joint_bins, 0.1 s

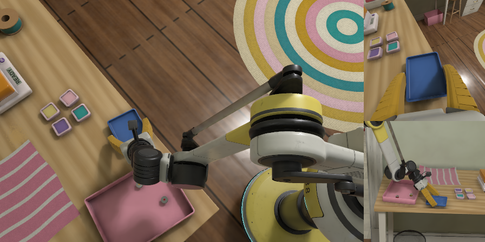R joints 0 64 157 -38 68 64, 702 -153 21, 38 -57 -73, -83 -55 0, 96. Torso joints 166. Camera 504 152 964, 3 -35 -94, -100 -8 0

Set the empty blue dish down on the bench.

128 130 128 128 128 128 194 128
